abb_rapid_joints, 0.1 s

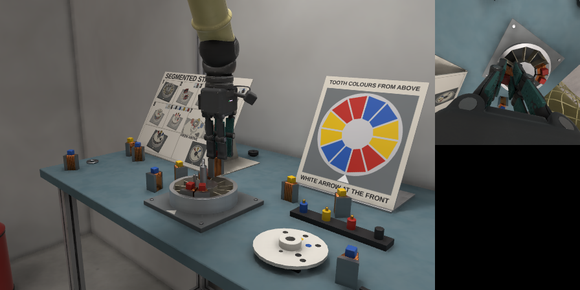R joints 142 15 11 110 -32 -37 101, 703 -227 124, 1 0 -100, -96 -27 0, 16. Torso joints 655. Base. Camera 92 -854 368, 67 70 -26, 72 -69 0
MoveAbsJ [142.0,14.7,11.2,110.4,-31.8,-37.1,100.6], vmax, fine, tool0;
g_MoveTo 15.5;
Set_torso [655.0];
Set_base [0.0,0.0,0.0];

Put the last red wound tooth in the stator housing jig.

MoveAbsJ [140.8,14.3,10.9,110.3,-31.8,-35.8,100.6], vmax, fine, tool0;
g_MoveTo 0.0;
